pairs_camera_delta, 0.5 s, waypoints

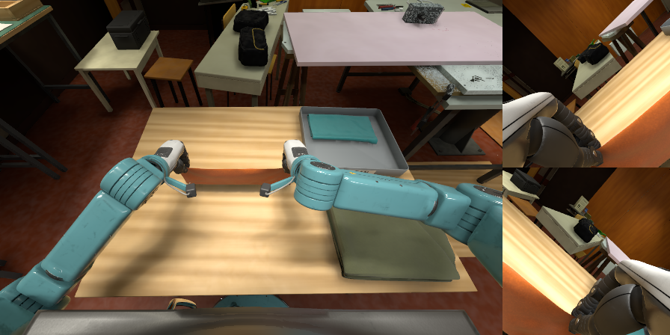R 100 -5 554, 0 34 94, 3 -94 34, 0, tips 16 38 126, 22 50 126, 9 51 126. L -187 -4 554, 0 34 94, 2 94 -34, 0, tips 16 -38 125, 21 -51 126, 6 -48 126. Base. Head 0 55. Camera 1303, 0 -57 -82

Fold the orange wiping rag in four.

R: position x=+0 y=+47 z=+10 rotation rx=-0.1 ry=+0.1 rz=-0.1 thumb thumb_x=+3 thumb_y=+37 thumb_z=-19 index index_x=-3 index_y=-24 index_z=-12 middle middle_x=-4 middle_y=-14 middle_z=-8 | L: position x=+0 y=+47 z=+10 rotation rx=-0.1 ry=+0.0 rz=+0.0 thumb thumb_x=+4 thumb_y=-37 thumb_z=-19 index index_x=-3 index_y=+23 index_z=-12 middle middle_x=-1 middle_y=+13 middle_z=-8 | base forward=+0 left=+0 turn_left=+0.0 | head pan=-0.1 tilt=+0.0
